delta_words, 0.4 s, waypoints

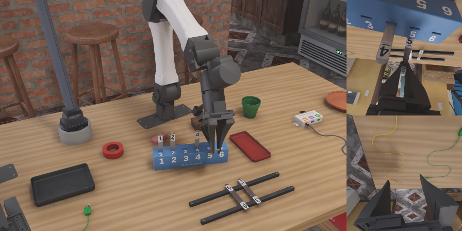R -335 520 416, 1 100 0, 81 -1 58, 75. L 107 552 721, 11 78 -62, 99 0 17, 13. Camera 641, 0 53 85, 100 1 0

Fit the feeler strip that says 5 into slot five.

R right 0 L left 2 up 14 away 23 tipaway 16 tipleft 3 close 1
